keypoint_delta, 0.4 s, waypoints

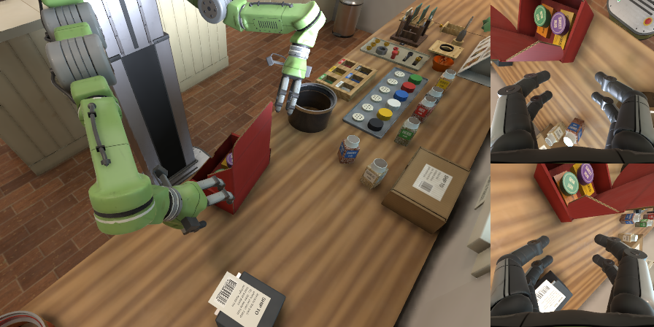R -79 539 322, 37 81 46, 73 -56 39, 68, tips 18 -42 146, 18 42 146, -18 42 146, -18 -42 147. L 120 556 693, -23 85 -47, 7 49 87, 68, tips 19 42 146, 18 -42 146, -18 -42 147, -18 42 146. Base. Camera 727, 0 77 64, 100 0 0

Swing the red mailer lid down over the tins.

R539472556508498511512485505t500500500i500500500m500500500 L496470460491487461511474480t500500500i500500500m500500500r500500500 B500500500
